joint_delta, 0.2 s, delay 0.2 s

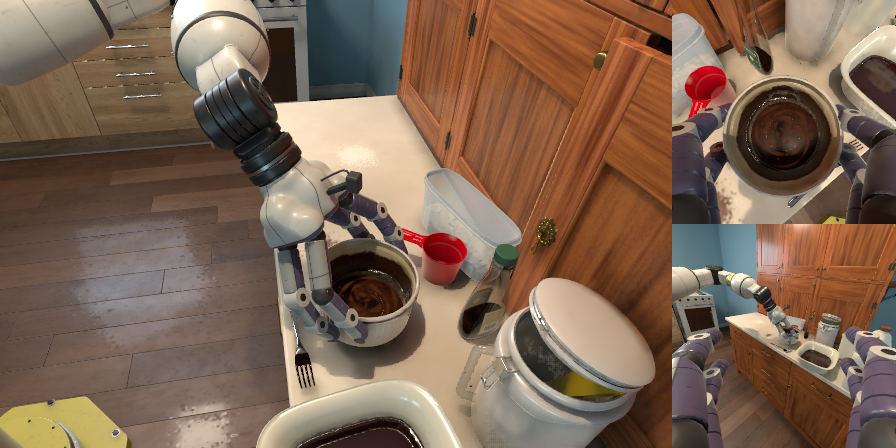R joints 41 27 -8 116 -81 73 -120, 654 -117 338, 18 98 -11, 98 -17 11, 202, tips 29 -117 235, 29 116 235, -29 116 235, -29 -116 235. L joints 119 61 -122 112 -112 57 -29, 824 494 79, 60 3 -80, 5 -100 0, 152, tips 30 88 234, 29 -90 235, -29 -87 235, -29 85 235. Torso joints 556. Camera 993 70 631, -34 65 -67, 88 47 1

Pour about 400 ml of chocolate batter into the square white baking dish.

R499500501501501500500500 L484502500504481492513485t500465499i500553496m500552495r500450495
